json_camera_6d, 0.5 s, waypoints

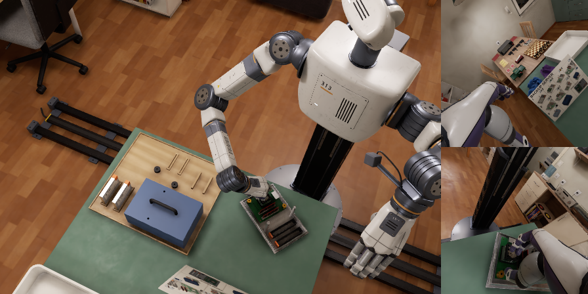R 126 167 1533, -2 49 87, 97 -19 13, 32, tips 15 26 124, 24 72 125, 6 74 125, -10 40 66, -22 39 59. L 314 214 912, -3 51 86, 62 -67 42, 96, tips 15 12 123, 21 -106 124, 4 -106 125, -13 -107 122, -28 -104 102. Base. Camera 1487, 3 -51 -86
{"right": {"position": [0.126, 0.167, 1.533], "rotation": [-0.226, -0.852, 0.472, 0.974, -0.188, 0.129], "gripper": 0.032, "thumb": [0.015, 0.026, 0.124], "index": [0.024, 0.072, 0.125], "middle": [0.006, 0.074, 0.125], "ring": [-0.010, 0.040, 0.066], "little": [-0.022, 0.039, 0.059]}, "left": {"position": [0.314, 0.214, 0.912], "rotation": [-0.787, -0.540, 0.299, 0.616, -0.668, 0.417], "gripper": 0.096, "thumb": [0.015, 0.012, 0.123], "index": [0.021, -0.106, 0.124], "middle": [0.004, -0.106, 0.125], "ring": [-0.013, -0.107, 0.122], "little": [-0.028, -0.104, 0.102]}, "base": [0.000, 0.000, 0.000]}

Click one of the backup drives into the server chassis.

{"right": {"position": [0.025, 0.151, 1.511], "rotation": [0.524, -0.735, 0.430, 0.851, 0.456, -0.260], "gripper": 0.024, "thumb": [0.015, 0.028, 0.125], "index": [0.024, 0.066, 0.125], "middle": [0.006, 0.068, 0.125], "ring": [-0.011, 0.040, 0.066], "little": [-0.020, 0.039, 0.060]}, "left": {"position": [0.313, 0.214, 0.912], "rotation": [-0.787, -0.539, 0.300, 0.617, -0.667, 0.418], "gripper": 0.096, "thumb": [0.015, 0.012, 0.123], "index": [0.021, -0.106, 0.124], "middle": [0.004, -0.106, 0.125], "ring": [-0.013, -0.107, 0.122], "little": [-0.028, -0.104, 0.102]}, "base": [0.000, 0.000, 0.000]}
